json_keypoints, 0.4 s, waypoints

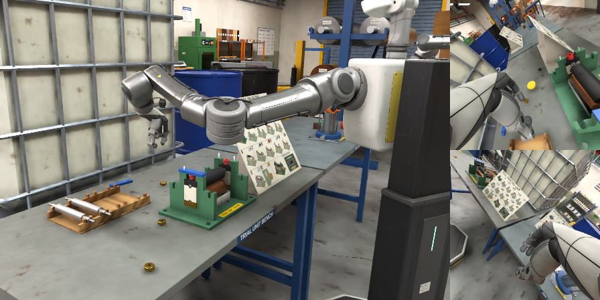R 407 -447 351, 0 0 -100, 57 82 0, 34, tips 14 26 134, 25 76 136, 7 76 136, -11 76 131. L 386 697 210, -2 1 -100, -74 67 2, 22, tips 15 -24 122, 17 -78 124, 7 -47 80, -11 -44 71. Base. Camera -851 1033 539, 87 -41 -26, -42 -91 2
{"right": {"points": [407.2, -446.9, 471.2, 392.0, -469.4, 351.2, 422.9, -425.1, 351.2], "thumb": [14.5, 25.7, 134.0], "index": [24.9, 75.7, 135.6], "middle": [6.6, 76.1, 135.6], "ring": [-11.5, 76.4, 131.3]}, "left": {"points": [388.7, 695.8, 330.0, 370.2, 710.9, 210.5, 401.4, 682.3, 209.5], "thumb": [15.3, -23.8, 122.0], "index": [17.2, -77.9, 123.7], "middle": [6.9, -46.7, 80.4], "ring": [-10.8, -43.6, 70.9]}, "base": [0.0, 0.0, 0.000]}

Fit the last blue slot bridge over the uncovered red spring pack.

{"right": {"points": [406.9, -447.1, 471.2, 391.8, -469.5, 351.3, 422.6, -425.2, 351.2], "thumb": [14.8, 25.8, 134.0], "middle": [6.6, 75.6, 135.6]}, "left": {"points": [523.1, 751.7, 303.6, 502.0, 757.8, 183.7, 543.0, 746.8, 183.4], "thumb": [15.4, -23.6, 122.0], "index": [17.3, -77.6, 123.5], "middle": [6.9, -46.8, 79.6], "ring": [-10.8, -43.8, 71.3]}, "base": [0.0, -0.1, 0.000]}
